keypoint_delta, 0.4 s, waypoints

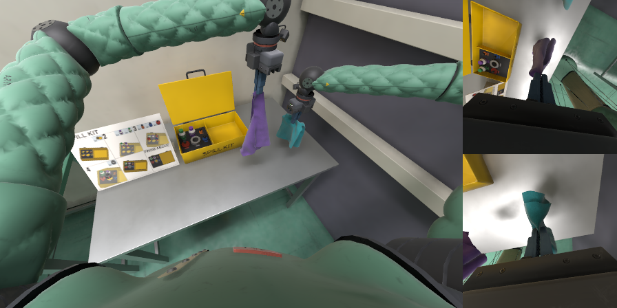R 311 507 600, 0 100 0, 92 0 38, 4. L 90 276 486, 0 100 0, 50 0 -87, 3. Base. Head -5 52. Camera 755, 0 79 61, 100 0 0

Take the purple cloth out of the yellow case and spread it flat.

R500499501496500498504500501 L503512501510500504489500496 B500500500
